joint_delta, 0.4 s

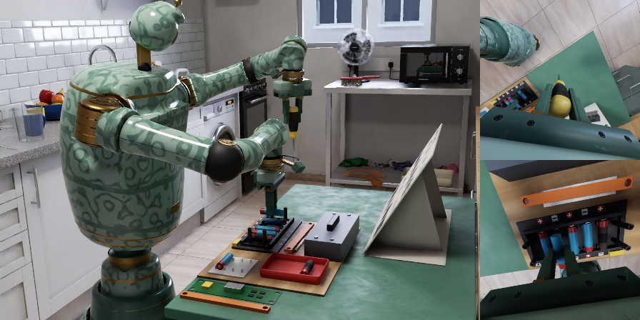R joints 85 7 -88 95 -141 111 55, 425 38 67, 0 0 -100, -6 -100 0, 17. L joints 117 62 -87 113 -127 136 131, 430 311 274, -3 5 -100, 78 63 1, 29. Torso joints 276. Base. Camera 768 -1375 568, -28 93 -24, 96 28 -3

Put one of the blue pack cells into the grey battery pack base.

R487500497496489490516483 L500500500500500500500490 B500500500
